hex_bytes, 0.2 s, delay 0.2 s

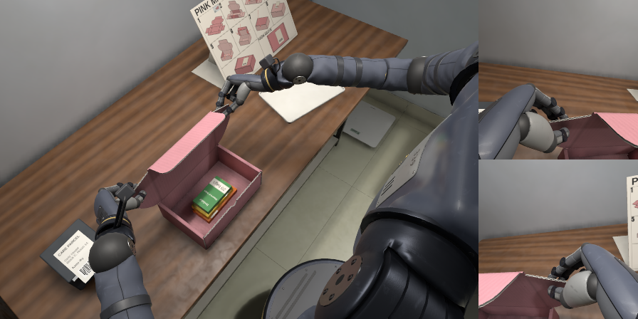R -54 679 621, -57 67 -48, -65 0 76, 2, tips 15 35 125, 24 53 126, 6 52 126, -10 40 66, -21 40 59. L -245 678 375, 33 67 67, 90 0 -44, 7, tips 15 -32 124, 24 -54 126, 6 -54 126, -10 -40 66, -22 -39 60. Base. Camera 1648, -1 83 56, 100 2 0

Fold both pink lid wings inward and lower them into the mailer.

7FD7CB8017127FF8D5FEB81389D7C27EE7B17DE7F67AD7D28018007ED7FE8007F37FE83A8068EB80272CFFF8017EB8007FA8217FB800800800800800800800800800800800800
